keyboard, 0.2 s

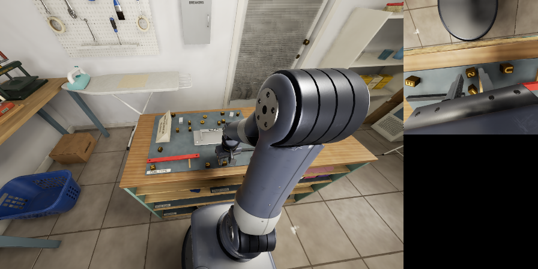R 121 605 353, 0 100 0, -96 0 -29, 38. Base. Head -6 49. Camera 655, 0 75 66, 100 0 0

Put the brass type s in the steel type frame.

> f10 w1
